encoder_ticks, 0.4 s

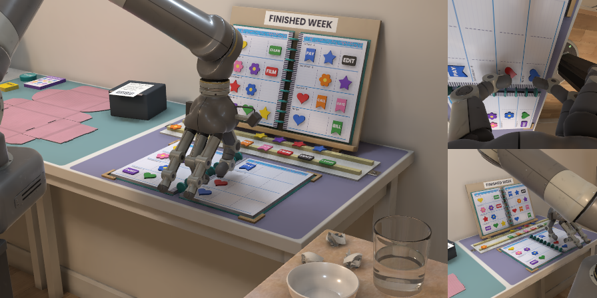R joints -3 55 -75 116 35 76 80, 319 -372 31, -9 3 -100, -93 35 9, 38, tips 0 -32 159, 30 124 157, 0 30 160, -30 125 157. Torso joints 724. Base. Camera -916 -667 589, 91 20 -36, 21 -98 -2
2011,2675,1191,3373,2444,2916,2955,38,0,-32,159,30,124,157,0,30,160,-30,125,157,724,0,0,2048

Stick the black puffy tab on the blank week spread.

2070,2620,1249,3238,2345,2920,2789,39,0,-32,158,30,123,158,0,30,160,-30,126,157,724,0,0,2048
